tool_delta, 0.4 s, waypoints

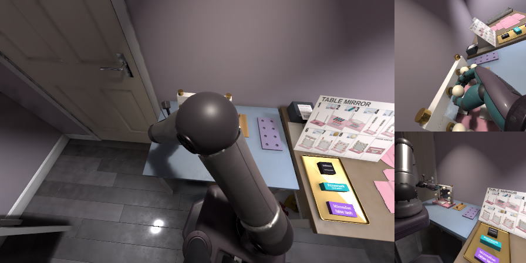R -11 517 466, 10 34 93, 99 0 -11, 25, tips 15 25 124, 24 65 126, 7 66 125, -10 43 56, -22 42 51. Base. Camera 745, 0 85 53, 100 0 0

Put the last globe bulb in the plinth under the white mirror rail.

R502500506500500500485t503525492i498488496m499490497r500500500l500500500 B500500500
